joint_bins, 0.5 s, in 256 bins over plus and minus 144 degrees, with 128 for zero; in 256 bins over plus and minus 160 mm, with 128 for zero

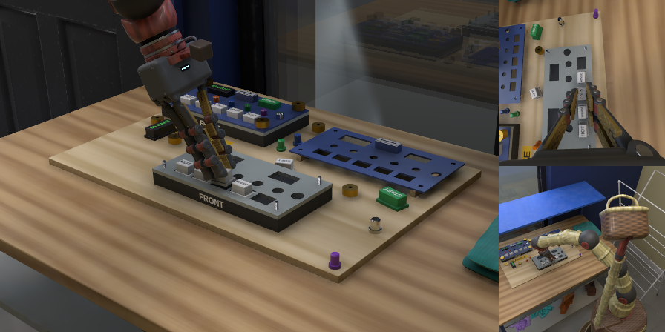R joints -45 27 20 79 -28 63 -45, 554 358 79, 21 -38 -90, -96 -27 -12, 17. Torso joints 51. Base. Camera -6 -603 589, 49 76 -42, 83 -55 -3

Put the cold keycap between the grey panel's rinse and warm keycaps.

128 129 128 128 130 128 126 22 128 128 128 128
